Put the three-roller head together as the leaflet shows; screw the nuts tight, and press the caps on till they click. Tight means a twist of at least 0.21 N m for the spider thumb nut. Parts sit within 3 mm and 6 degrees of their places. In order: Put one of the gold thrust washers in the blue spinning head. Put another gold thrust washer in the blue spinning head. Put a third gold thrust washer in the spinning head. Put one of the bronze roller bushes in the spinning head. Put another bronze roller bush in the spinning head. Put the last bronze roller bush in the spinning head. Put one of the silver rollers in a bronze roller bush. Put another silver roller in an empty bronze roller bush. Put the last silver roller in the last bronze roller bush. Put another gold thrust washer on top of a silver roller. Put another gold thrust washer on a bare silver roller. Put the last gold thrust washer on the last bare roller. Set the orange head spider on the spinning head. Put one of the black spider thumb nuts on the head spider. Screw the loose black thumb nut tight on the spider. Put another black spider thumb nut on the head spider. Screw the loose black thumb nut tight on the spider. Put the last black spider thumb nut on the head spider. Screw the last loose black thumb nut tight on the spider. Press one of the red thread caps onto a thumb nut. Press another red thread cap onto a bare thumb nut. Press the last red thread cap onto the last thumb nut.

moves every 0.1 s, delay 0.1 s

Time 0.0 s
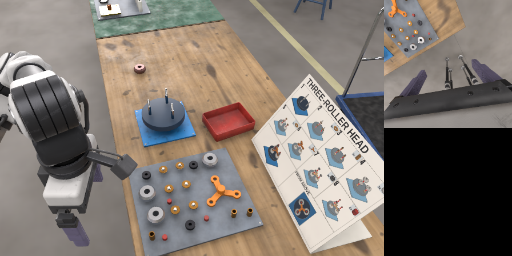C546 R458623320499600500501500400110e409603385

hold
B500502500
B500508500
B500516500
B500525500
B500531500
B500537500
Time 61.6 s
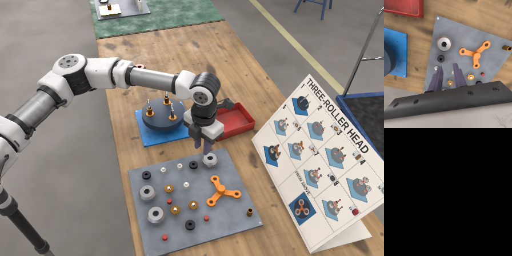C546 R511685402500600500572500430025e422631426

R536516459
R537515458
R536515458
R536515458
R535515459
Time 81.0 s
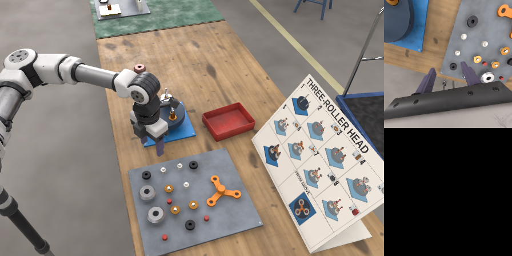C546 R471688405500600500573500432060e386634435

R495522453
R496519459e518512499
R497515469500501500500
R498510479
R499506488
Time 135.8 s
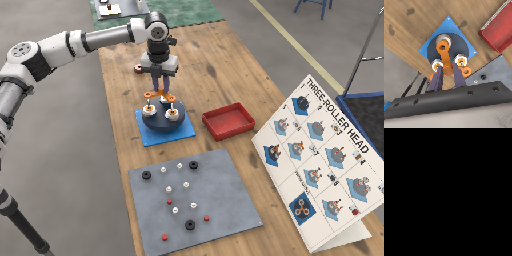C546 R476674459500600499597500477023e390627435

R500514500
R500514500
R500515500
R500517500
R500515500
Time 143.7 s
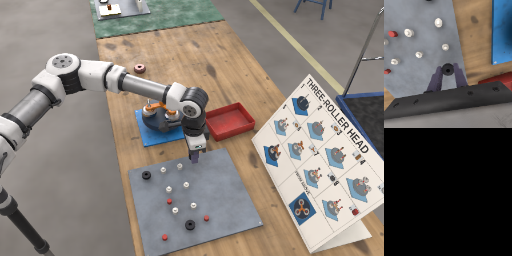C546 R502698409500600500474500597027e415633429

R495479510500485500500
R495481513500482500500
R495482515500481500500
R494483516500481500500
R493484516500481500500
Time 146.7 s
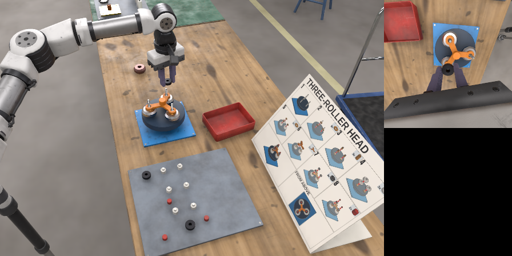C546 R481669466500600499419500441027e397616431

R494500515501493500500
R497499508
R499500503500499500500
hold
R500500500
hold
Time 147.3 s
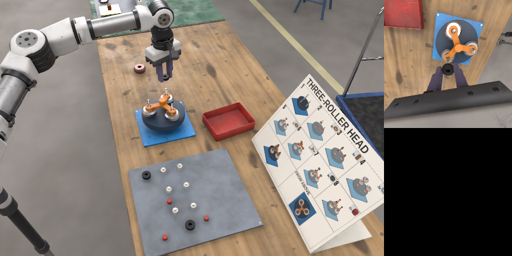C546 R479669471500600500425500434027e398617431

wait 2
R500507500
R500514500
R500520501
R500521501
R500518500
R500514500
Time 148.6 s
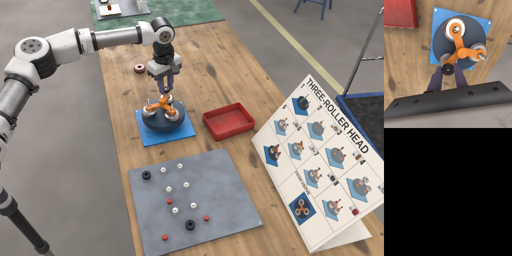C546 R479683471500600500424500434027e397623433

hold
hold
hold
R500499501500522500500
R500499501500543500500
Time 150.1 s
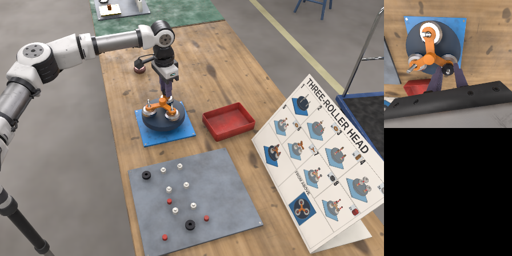C546 R479685471500600499456501590027e397628434

R500500501501557500500
R500500501500557500500
R500500501500557500500
R500500501500557500500
R500500501500557500500
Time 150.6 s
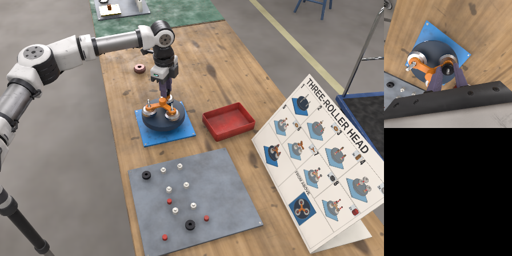C546 R479685471500600500550500586027e396629434

R500500501500557500500
R500500501500557500500
R500500501501556500500
R500500501501556500500
R500500501501557500500
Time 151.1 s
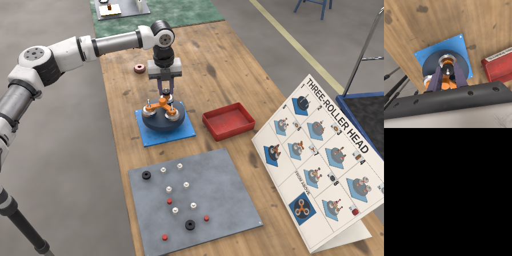C546 R479685471500600500600500506027e396630434

R500500501500557500500
R500500501500554500500
R500500501500543500500
R500500501501529500514
R500500501501514500509
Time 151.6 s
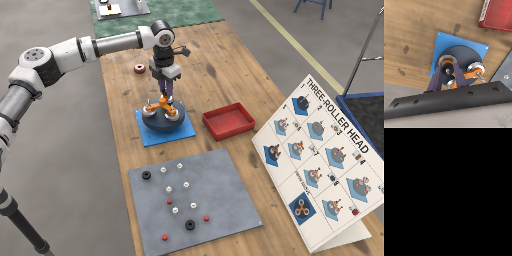C546 R479685471500600499566499425027e396631434

hold
hold
R500500500500500500500
hold
hold
hold
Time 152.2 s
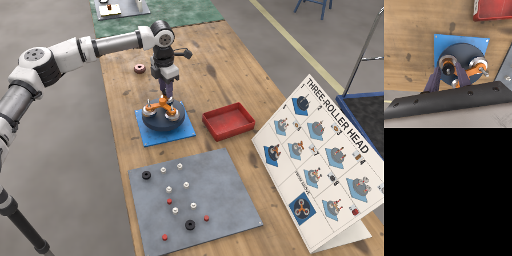C546 R479685471500600500556500417036e396631434

R500500500500477500500
R500500500500454500500e500502500
R500500500500441500500
R500500500500440500500
R500500500500440500500
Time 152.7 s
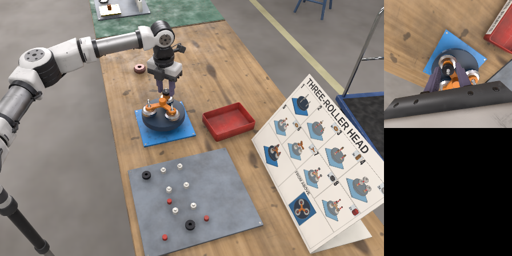C546 R479685471500600500593500463036e396632434

R500500500500440499500
R500500500500440499500
R500500500500440499500
R500500500499441500500
R500500500499441500500
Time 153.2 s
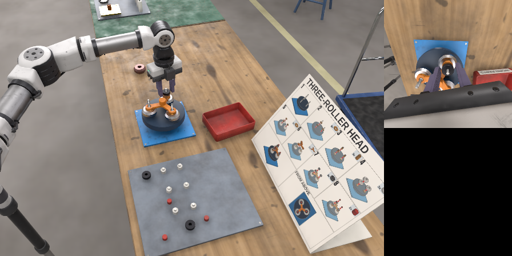C546 R479686471501600500579499561036e396630434

R500500500500440500500
R500500500500440500500
R500500500500440500500
R500500500500440499500
R500500500500440500500
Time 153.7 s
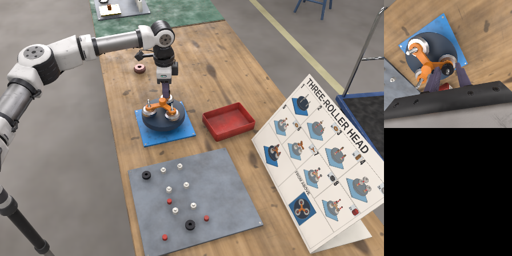C546 R479686471500600500488500599036e397629434

R499500500500441500500
R500500500500441500500
R500500500500440500500
R500499500500440500500
R500500500500440500500
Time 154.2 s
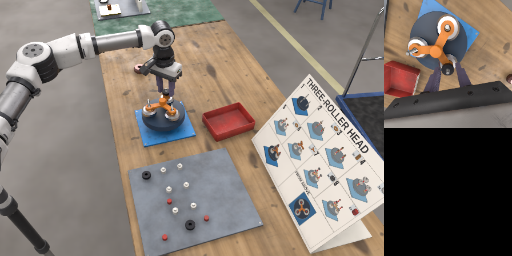C546 R479686471500600500409500541036e397627434

R500500500500440499500
R500500500500440499500e498498500
R500500500500441500500
R500500500500441500500
R500500500500440500500
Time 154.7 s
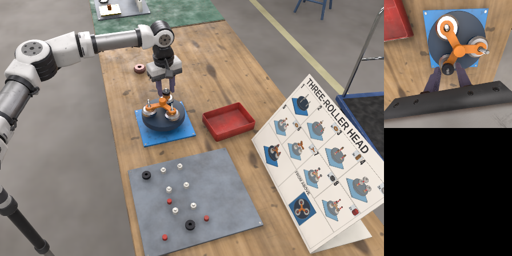C546 R479686471500600500417500444036e396625434

R500499500499440500500
R500500500499440500500
R500500500500444500500
R500500499500463500500
hold
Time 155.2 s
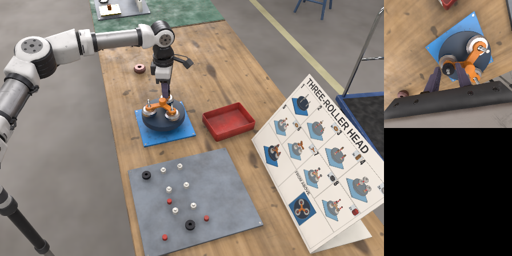C546 R479685471500600500502500400036e397622433

hold
R500500501500500500484
hold
R500500500
hold
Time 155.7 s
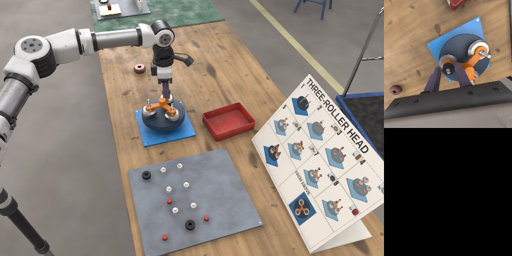C546 R479685471500600500508500400031e397622433

hold
hold
R500500501500500500492
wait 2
R500501500501523500500
R500501500501546500500
R500501501500560500500
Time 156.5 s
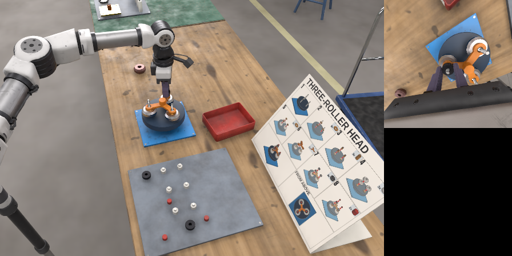C546 R479685471500600500489500401027e397622433

R500501501500561500500
R500501501500561500500
R500501500501560500500
R500501500501560500500
R500501500500560500500
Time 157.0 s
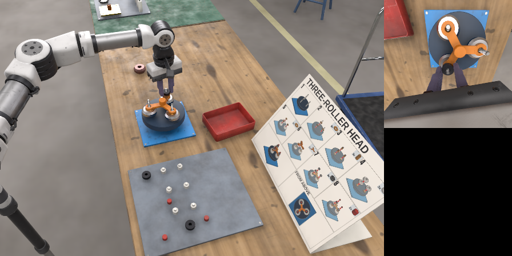C546 R479685471500600500409500459027e397625433

R500501500500561500500
R500501500500561500500e499507501
R500501500500560500500
R500501500500558500500
R500501500500545500500
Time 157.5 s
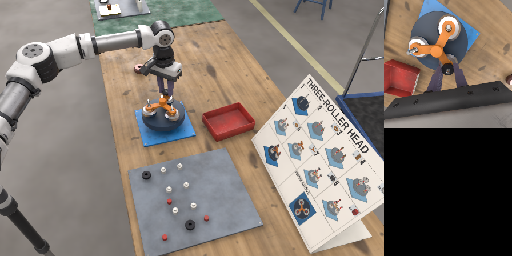C546 R479685471501600500418501557027e396627434

R500501500500531500500
R500501500500522500500
R500501500500520500500
R500501500500520500500
R500501501501520500500
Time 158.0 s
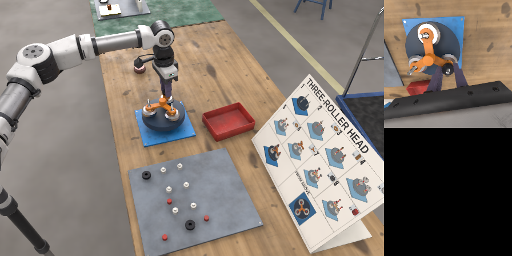C546 R479685471501600499456501590027e396628434

R500501501501520500500
R500501501500519500500
R500501500500520501500
R500501500500520500500
R500501500500520500500
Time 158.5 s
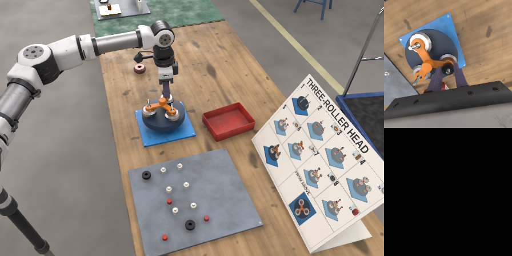C546 R479686471500600500490500599027e396629434

R500501501500522500500
R500501501501535500500
R500501501501549500500
R500501501500558500500
R500501501500560500500
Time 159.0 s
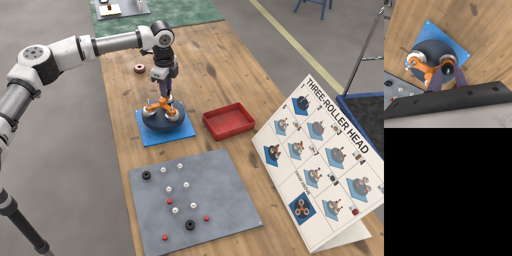C546 R479686471501600500548500588027e396629434

R500501501501561500500
R500501501501561500500
R500501501501560500500
R500501501500560500500
R500501501501561500500
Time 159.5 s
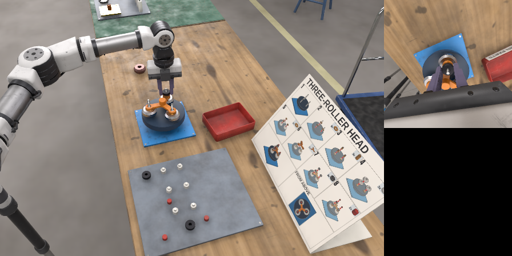C546 R479686471501600500600499503027e396631434

R500501501501558500500
R500501501501545500500
R500501501500529501514
R500501501500515501509
hold
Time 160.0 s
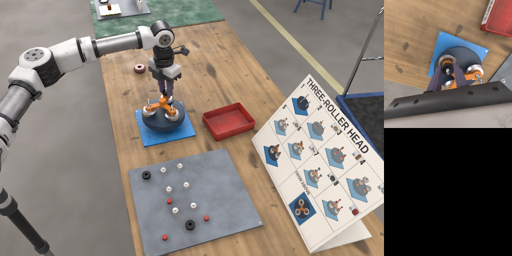C546 R479686471500600499574499433027e396631434

hold
hold
hold
R500499499
hold
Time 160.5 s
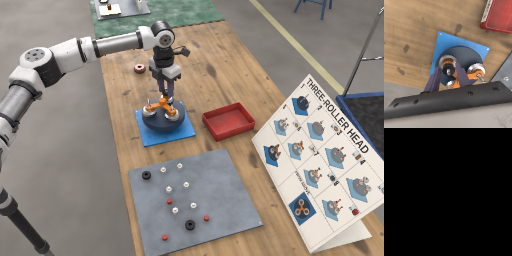C546 R479686471500600500572500431036e397631434

hold
hold
R500500500500478499500
R500500500500456499500
R500500500500443500500e500502500
R500500500500443500500
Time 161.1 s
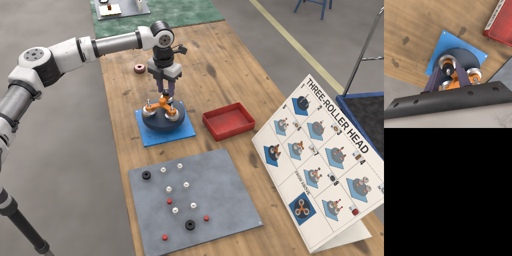C546 R479686471501600500589499454036e396631434

R500500500500442500500
R500500500500442500500
R500500500499442500500
R500500500500443499500
R500500500500443500500
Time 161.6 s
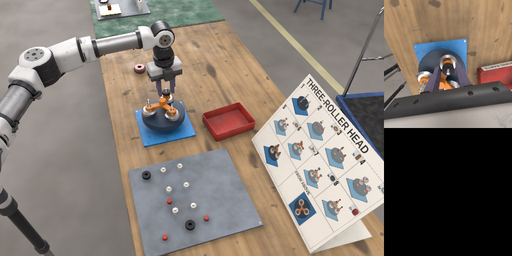C546 R479686471500600500587500549036e396631434

R500500500500443500500
R500500500500442500500
R500500500500442500500
R500500500500442499500
R500500500500443499500
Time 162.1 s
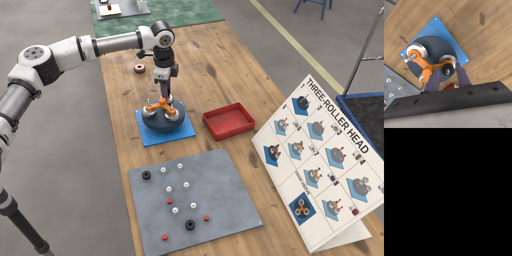C546 R479686471500600500506500600036e396629434

R500500500500443500500
R500500500500443500500
R500500500500442500500
R500500500500442500500
R500499500500443500500
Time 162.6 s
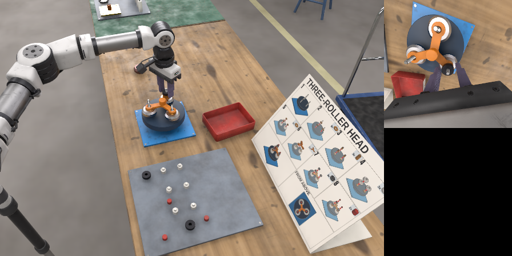C546 R479686471500600500420500560036e396628434

R500500500500443499500
R500500500500443499500
R500500500499442500500
R500500500499442500500
R500500500500442500500
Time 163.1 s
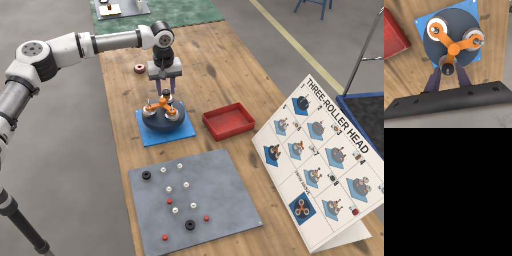C546 R479686471501600500406500466036e396626434

R500500500500443500500
R501499500500443500500e502499500
R500500500500443500500
R500501500500446500500
R500500500500464500500
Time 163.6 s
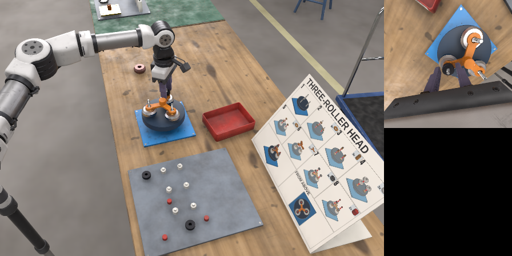C546 R479686471500600500477500403036e397624433

R500500500
hold
R500500500500500500484
hold
hold
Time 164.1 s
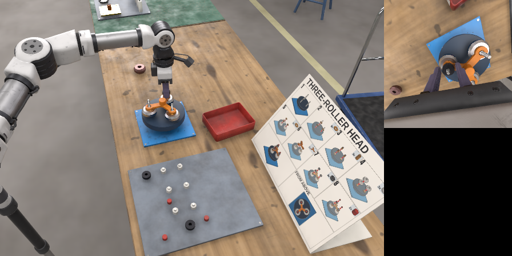C546 R479686471500600500508500400036e397623433

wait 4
R500500500500500500493
hold
hold
R500500501500523500500
R500500501500546500500
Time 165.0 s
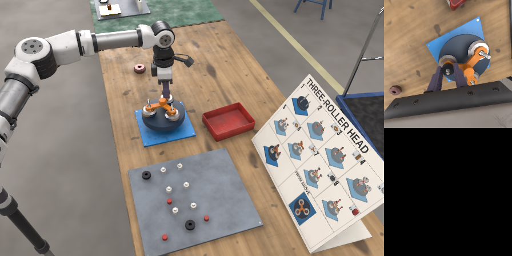C546 R479686471500600500507500400026e397623433

R500500501500560500500
R500500501500560500500
R500500501500560500500
R500500501501560500500
R500500501501561500500
